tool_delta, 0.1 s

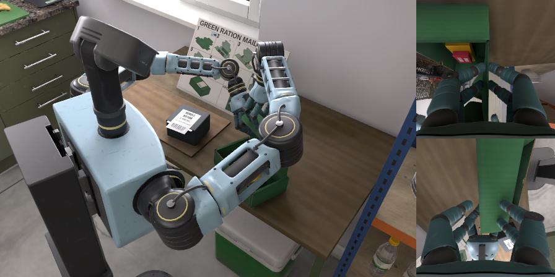R 174 748 913, 2 100 1, -86 2 -51, 44, tips 19 -29 131, 19 31 131, -19 28 131, -19 -29 131. L 162 838 949, 39 67 -64, 86 -1 51, 0, tips 19 10 128, 19 -5 126, -19 -9 128, -19 9 128. Base. Camera 1815, 1 68 74, 100 -1 0

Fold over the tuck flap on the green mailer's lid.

R500499502500499500498t500500500i500498500m500500500r500500500 L501501502500500500501t500499500i500502499m500503498r500497499 B500500500
